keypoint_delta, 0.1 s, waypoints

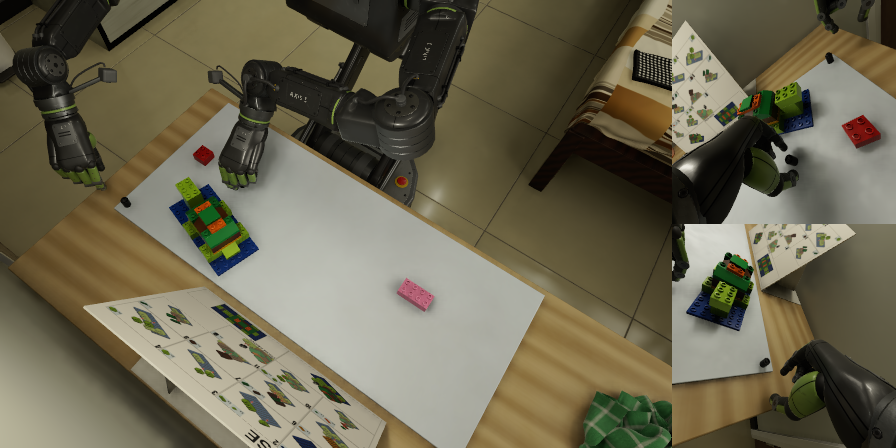R -450 809 523, -1 100 0, 29 0 -96, 19, tips 15 23 124, 15 70 126, 6 44 74, -10 40 66, -22 39 60. L -174 840 546, 1 100 -1, 47 1 88, 19, tips 16 -23 124, 15 -71 126, 6 -43 74, -10 -40 66, -21 -39 59. Base. Camera 877, 3 89 46, 100 -3 0

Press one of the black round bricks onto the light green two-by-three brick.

R500500500502499495500499504t500500500i500500500m499500500r500500500l500500500 L500506500498500496502500504t500500500i500500500m500499499r500500499l500500500 B500500500
